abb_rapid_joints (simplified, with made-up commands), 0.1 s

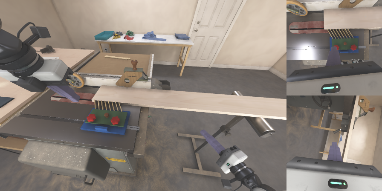R joints 36 82 -110 115 -88 -59 59, 388 -332 863, 94 28 -20, 19 6 98, 0. L joints 98 64 -69 127 93 -102 63, 408 260 1113, 31 0 -95, 0 -100 0, 0. Torso joints 401. Base. Head 0 44. Camera 152 0 1374, 72 0 -69, 0 -100 0
T_ROB_R: MoveAbsJ [36.1,82.4,-110.5,114.6,-88.2,-59.4,58.7], v10, fine, tool0;
T_ROB_R: g_MoveTo 0.0;
T_ROB_L: MoveAbsJ [97.7,63.9,-69.4,126.7,93.2,-101.6,62.6], v10, fine, tool0;
T_ROB_L: g_MoveTo 0.0;
Set_torso [400.6];
Set_base [0.0,0.0,0.0];
Set_head [0.0,44.0];

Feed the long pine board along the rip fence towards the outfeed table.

T_ROB_R: MoveAbsJ [35.2,85.4,-109.6,112.4,-88.6,-62.7,63.6], v300, fine, tool0;
T_ROB_R: g_MoveTo 40.0;
T_ROB_L: g_MoveTo 0.4;
Set_base [-0.1,0.0,0.0];
Set_head [0.1,43.9];
